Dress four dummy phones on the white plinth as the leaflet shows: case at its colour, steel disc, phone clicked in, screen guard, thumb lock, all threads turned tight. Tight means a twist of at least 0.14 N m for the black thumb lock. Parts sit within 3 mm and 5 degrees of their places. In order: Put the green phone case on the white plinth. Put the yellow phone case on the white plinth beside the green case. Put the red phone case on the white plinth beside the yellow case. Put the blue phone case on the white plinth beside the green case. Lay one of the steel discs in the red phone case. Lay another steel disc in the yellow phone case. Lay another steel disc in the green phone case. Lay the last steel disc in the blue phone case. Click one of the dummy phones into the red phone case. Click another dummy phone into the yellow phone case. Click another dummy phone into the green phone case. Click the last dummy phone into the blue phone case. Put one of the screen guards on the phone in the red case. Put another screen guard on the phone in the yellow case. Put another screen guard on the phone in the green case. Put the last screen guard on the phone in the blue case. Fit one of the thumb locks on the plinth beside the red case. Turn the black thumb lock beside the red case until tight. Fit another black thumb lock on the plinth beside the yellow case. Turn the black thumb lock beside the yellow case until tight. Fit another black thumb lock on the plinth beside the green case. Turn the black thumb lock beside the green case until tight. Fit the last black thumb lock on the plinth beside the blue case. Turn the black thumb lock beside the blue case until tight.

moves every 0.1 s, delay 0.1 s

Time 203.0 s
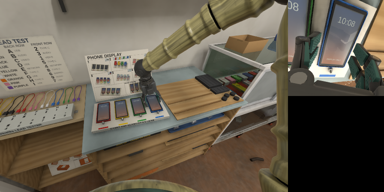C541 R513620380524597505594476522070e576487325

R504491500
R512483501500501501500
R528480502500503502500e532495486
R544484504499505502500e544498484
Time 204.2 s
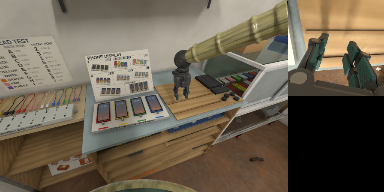C541 R563613386515599501599485505043e621491306

R555500506500506502500e534513481
R555500506500506502500e533513481
R555500506500506502500e531514481
R554500506500506502500e529515482
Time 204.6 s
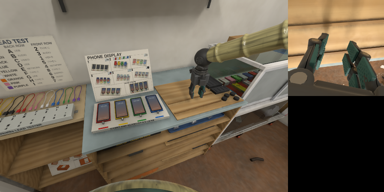C541 R587613388511599499599489496043e636497297

R554500506500506502500e527515482
R555499506501506502500e525515483
R554499506501506501500e524516484
R554500506500506501500e522517486
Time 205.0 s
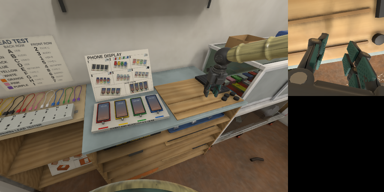C541 R611613391507600499599493486043e648504289

R554500507500505502500e520516487
R554500507501505502500e518516487
R554499506501506502500e517516489
R553501506501506502500e515517492
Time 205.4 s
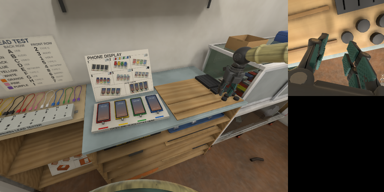C541 R635613394503600499598497478043e657512284

R548508506501505501500e513518496
R540516505501505501500
R527517503
R516513502500502500500
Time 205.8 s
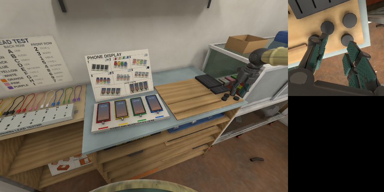C541 R655617396500600500596500471043e661519283

R506506501
R501501500
hold
hold
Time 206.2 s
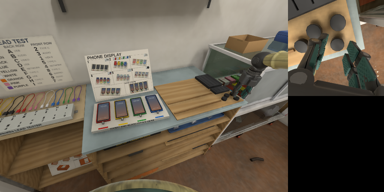C541 R658620397500600500595500470043e662520284

R499500500
hold
hold
hold
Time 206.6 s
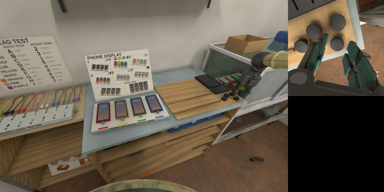C541 R658620397500600500595500470043e661520284

R501506500
R502513501501500500500
R501515501
R500512501
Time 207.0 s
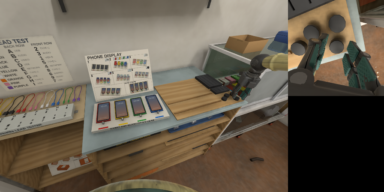C541 R658625397500600500595500470043e662521285

R499506500
R499501500
hold
hold
R499499500500500499483
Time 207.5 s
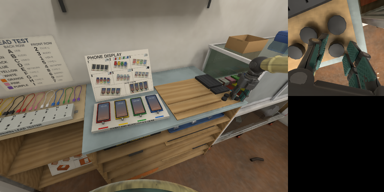C541 R658626397500600500595500470043e662522285

hold
R499499500500500500500
hold
R500500499
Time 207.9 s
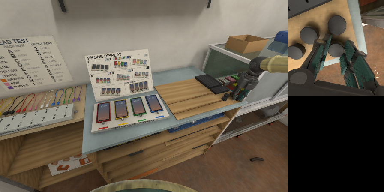C541 R658626397500600500595500470030e661522286

Re502503499
hold
hold
hold
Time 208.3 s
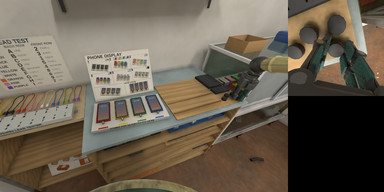C541 R659626397500600500595500470030e662522285

R496489499500499500500
R490477498500498500500
R475468494500496500500e497485490
R460468490500494500500e496483489
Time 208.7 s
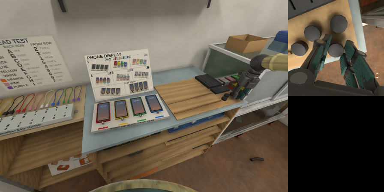C541 R655620396500600501596500472030e661518282

R449478487500492500500e494483493
R444490486499491500500e492485498
R442498486499490500500e491487502
R441500486499490500500e490488504
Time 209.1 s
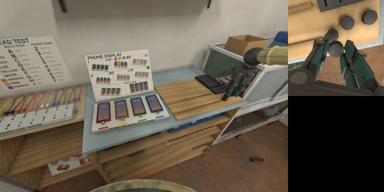C541 R634613391501600501599499484030e658511281

R441499486500490501500e489488506
R441499486500490501500e488488508
R441499486500491501500e486488510
R441500485499491501500e484488512
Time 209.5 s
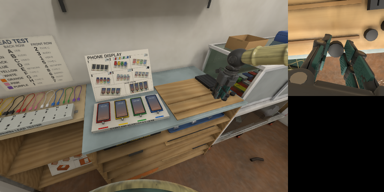C541 R609613385501600501600499498030e652505284

R441500485499490501500e483488514
R441500486500490501500e481487516
R441500486500490500500e478487518
R441500486500490500500e476488519
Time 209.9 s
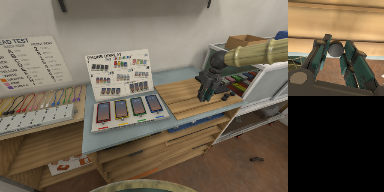C541 R584613379501600500599499513030e643499291

R441500486500490501500e475489519
R441500486500490501500e473489520
R441500485500490501500e471489522
R441500485499490501500e469489522
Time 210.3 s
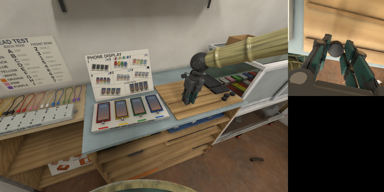C541 R559613372501600501596499527030e631493300

R441500486499490501500e466490522
R441501486500490501500e464492522
R441500486500490501500e463492522
R441500486500491501500e462494522
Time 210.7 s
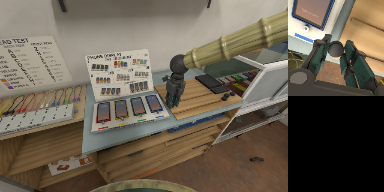C541 R534613366501600501591499541030e615489309

R441500486500491501500e460495521
R441500486500490501500e458496520
R440500486499490501500e457497520
R440501486499490501500e456499519
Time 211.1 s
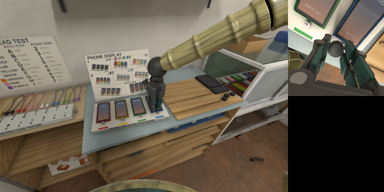C541 R509613360501600500584499554030e596486318

R440500486500490501500e455500518
R441500485500490501500e455502516
R442500486500490501500e454503515
R441501486500490501500e453505514
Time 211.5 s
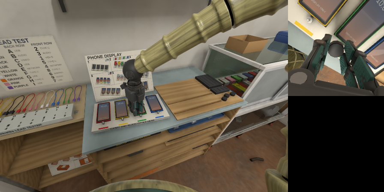C541 R484613354501600500576499565030e576486324

R440500486500490501500e453506513
R441500486500491500500e453507511
R445503486500491501500e455509510
R450506488500492501500e459510508
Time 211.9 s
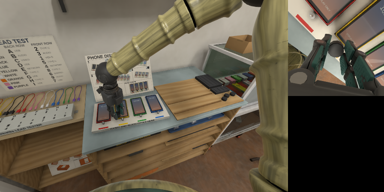C541 R459613347501600500566499575030e555489329

R463506491500494501500
R476507494500496501500
R489504497500498501500
hold
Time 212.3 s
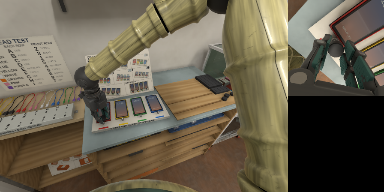C541 R445616344500600500559500581030e545492331

R500500500
hold
hold
hold
hold
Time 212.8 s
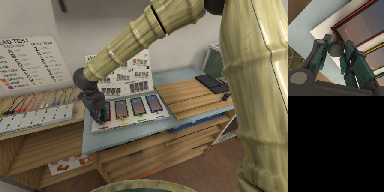C541 R445616344500600500559500581030e545492331

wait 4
R500504500
R500507499
R500508499
R500506499
R500505500
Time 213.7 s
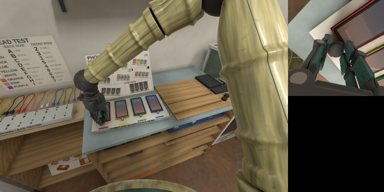C541 R445619344500600500559500581030e544493331

R500505500
R500505500
R500505500
hold
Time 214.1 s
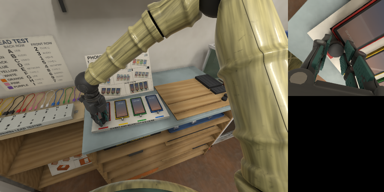C541 R445621344500600500559500581030e543493332

hold
R500502499499520501500e494494494
R499502499500541501500e485484483
R499502499500549500500
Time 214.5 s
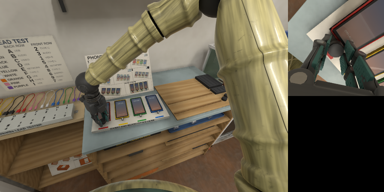C541 R445621344499600499574501567030e540490328

R499501499500550500500
R499501499500550500500e472478472
R499501499500550500500
R499501499500549500500
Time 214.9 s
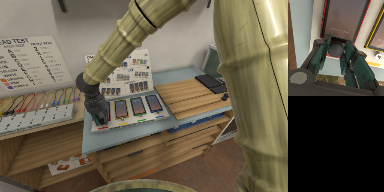C541 R445621344500600499600500500030e529481317

R499501499500549500500e470485470
R498501499501548500500e477490477
R498501499500546499500e486495487
R498501499500545500500e493499495
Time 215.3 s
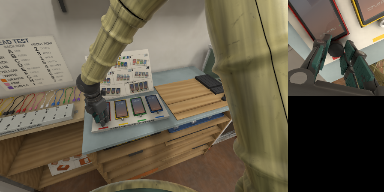C541 R445621344500600500575500434030e520476307

R498501499500545500500e497500498
R498501499500534500500e499501500
hold
R498501499500504501500
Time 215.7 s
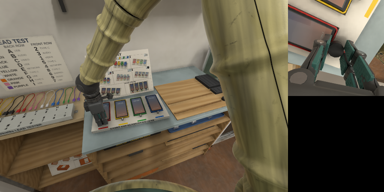C541 R445621344500600500530499405030e520476307

hold
R500500500500500500500
hold
hold
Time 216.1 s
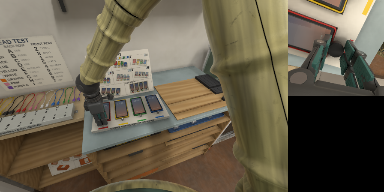C541 R446621344500600500529499404030e520475307

hold
hold
R499500500500500500511
hold
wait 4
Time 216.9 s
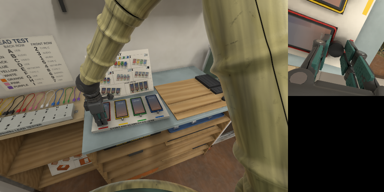C541 R445621344500600500529500404042e520476307

R500500499500489500500
R500501499500468500500e519509520
R500501500500452500500
R500501501500446500500e531520534
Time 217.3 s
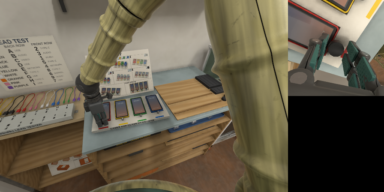C541 R445621344500600500557500418041e527479314

R499500500500445500500
R500500500500445500500e530525533
R500500500500445500500
R500500500500445500500e526528530
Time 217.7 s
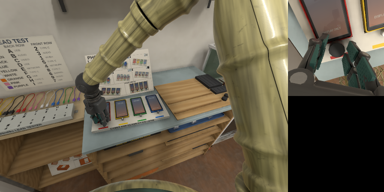C541 R445621344500600500599500486041e540489328

R500500500500446500500
R500501500500446500500e521529525
R500501499500445500500e519530524
R500500499500445500500e518530522
